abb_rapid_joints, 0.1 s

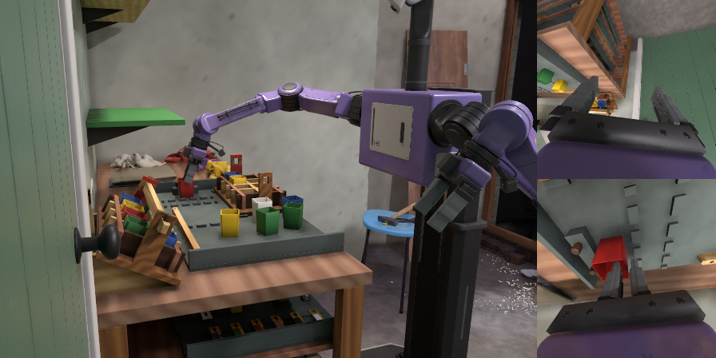R joints 109 58 47 65 -55 -60 18, 628 -518 88, 34 -4 -94, 2 100 -3, 18. L joints 145 138 67 134 -52 -120 20, 339 446 210, 52 -24 -82, 42 91 0, 94. Torso joints 730. Base. Camera 920 1124 470, -34 -91 -23, -94 35 1
T_ROB_R: MoveAbsJ [109.2,58.2,47.0,65.3,-55.3,-59.6,17.6], vmax, fine, tool0;
T_ROB_R: g_MoveTo 17.6;
T_ROB_L: MoveAbsJ [145.3,137.9,67.0,134.3,-52.2,-119.8,20.4], vmax, fine, tool0;
T_ROB_L: g_MoveTo 94.0;
Set_torso [730.3];
Set_base [0.0,0.0,0.0];

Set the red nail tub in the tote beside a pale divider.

T_ROB_R: MoveAbsJ [108.9,58.3,46.6,65.7,-55.9,-58.5,17.5], vmax, fine, tool0;
T_ROB_L: MoveAbsJ [145.3,138.0,67.1,134.3,-52.1,-119.8,20.3], vmax, fine, tool0;
